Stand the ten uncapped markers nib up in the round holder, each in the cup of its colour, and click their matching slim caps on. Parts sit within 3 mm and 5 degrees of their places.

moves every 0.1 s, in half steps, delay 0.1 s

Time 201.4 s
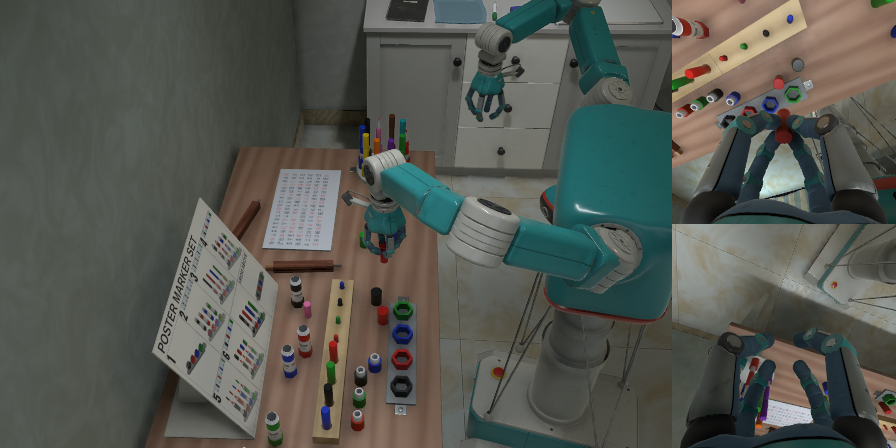C543 R594760636500600500448500415032t500478623i522500623m500523623r478500623e660702672 L515758515500600500480500598010t500513622i513500623m500489621r488500623e544689454

Li470503478r529503478 B501487435
Li470503478r529503478 B501485442
R500498500 Li470503478m500525483r529503478 B502483453
Li470503478r529503478 B502481464
Li470503478r529503478 B503480478
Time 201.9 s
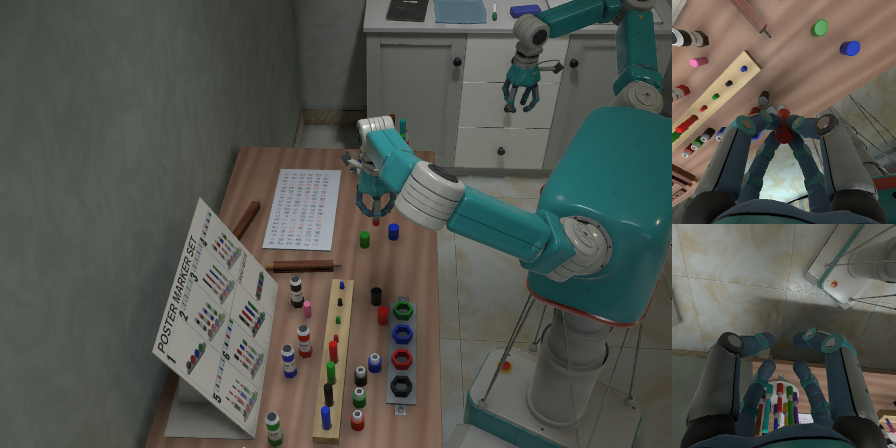C543 R616760643500600500430500429032t500478623i522500623m500523623r478500623e686702664 L513757541500600500501500600010t500512622i513500623m500489622r488500623e530689473

R498498498500498500500 L501498496i470503478r529503478 B505479490
Li470503478r529503478 B514478490
Li470503478r529503478 B527477485
Li470503478r529503478 B541477481
L495502505i470503478r529503478 B552478474
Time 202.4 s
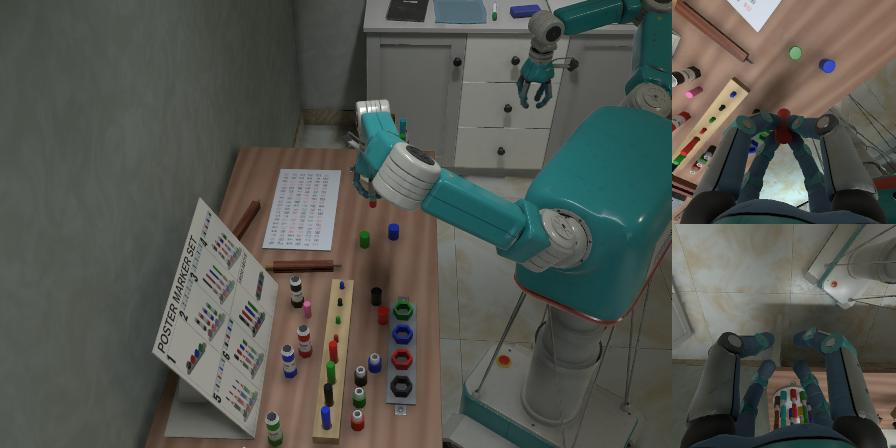C543 R622760650500600500423500436032t500478623i522500623m500523623r478500623e693702665 L509757559500600501512499599010t500512622i513500623m500489622r488500623e516689492

R500496500 Li470503478r529503478 B558478467
Li470503478r529503478 B559478467
Li470503478r529503478 B554477471
Li470503478r529503478 B545477482
Li470504478r529504479 B532476496
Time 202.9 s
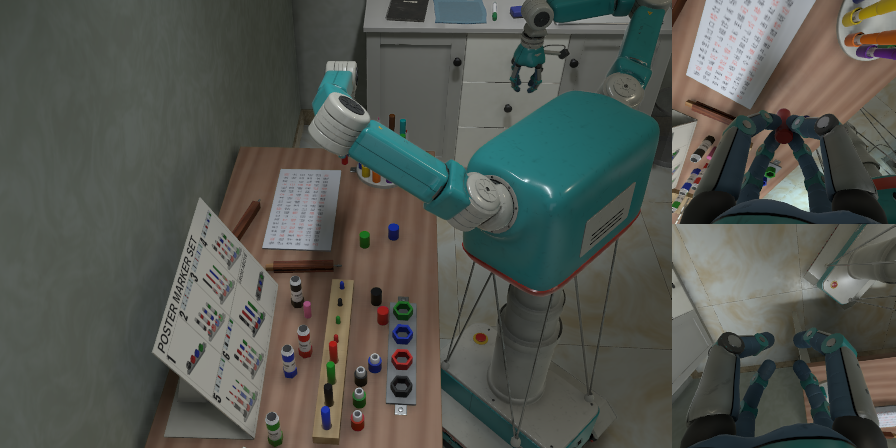C543 R622760668500600500413500450032t500478623i522500623m500523623r478500623e694702669 L494758599500600500529500596010t500512622i513500623m500489622r488500623e492689527

R503496495 Li470504478r529504478 B516475511
L504494491i470504478r529504478
Lt500478485i470504478m500525483r529504478
Li470504478r529504479
Li470504478r529504479
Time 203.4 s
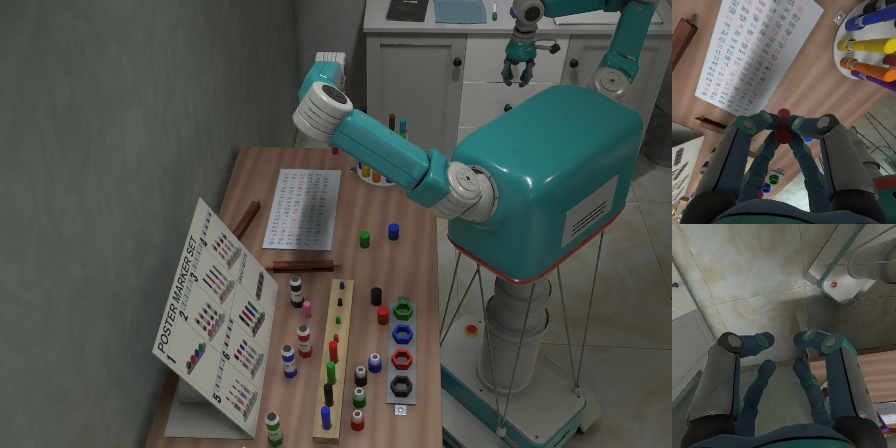C543 R617760674500600500413500451032t500478623i522500623m500523623r478500623e690702675 L489757605500600501530499595010t500512622i513500623m500489622r488500623e487689534

Li470504478r529504479
Li470504478r529504478
Li470504478r529504478
Li470504478r529504478
Li470504478r529504478
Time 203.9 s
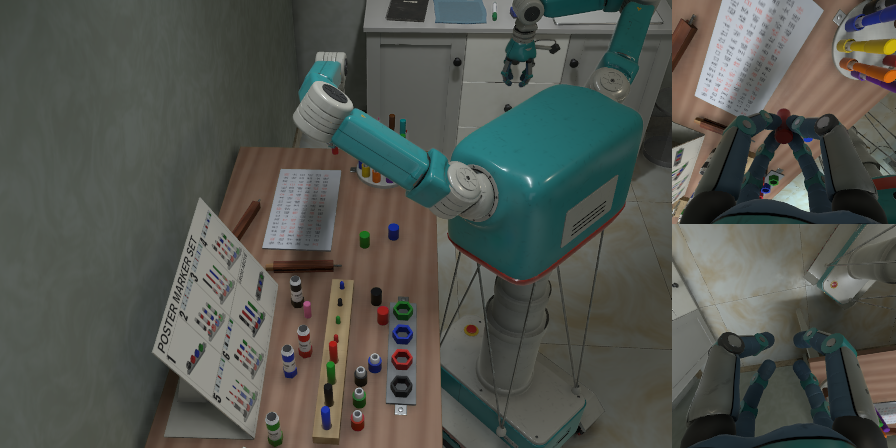C543 R617760674500600500413500451032t500478623i522500623m500523623r478500623e690702675 L489758606500600500530500595010t500512622i513500623m500488622r488500623e487689534

L502498500i470504478r529504478 B500500500
L514498507500508500500i470504478r529504478
L529498521500516500500t500478484i470504478r529504478
L548500533500520500500i470504478r529504478
L565502548500520500500t500478485i470504478r529504478
